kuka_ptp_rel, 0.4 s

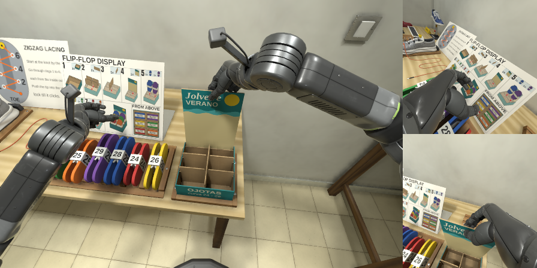R joints 78 35 -65 117 49 -80 93, 489 -29 1155, 13 49 -86, 99 -15 7, 0, tips 15 38 124, 23 52 126, 7 52 125, -10 43 56, -22 42 51. L joints 16 43 -14 125 10 -73 110, 516 292 1063, 69 -43 -57, -53 -85 0, 47, tips 15 -16 124, 24 -78 125, 6 -77 125, -10 -40 66, -21 -39 59. Torso joints 372. Base. Head 0 48. Camera 71 1 1463, 67 0 -75, 0 -100 0

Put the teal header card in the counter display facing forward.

R: PTP_REL {A1 -3.20, A2 0.74, A3 -2.11, A4 0.86, A5 -3.90, A6 2.46, A7 1.18}
R: SET_thumb({thumb_x -0.8, thumb_y 1.1, thumb_z -0.8})
L: PTP_REL {A1 -0.09, A2 -0.01, A3 0.00, A4 -0.03, A5 -0.06, A6 0.10, A7 0.02}
L: GRIP(46.9)
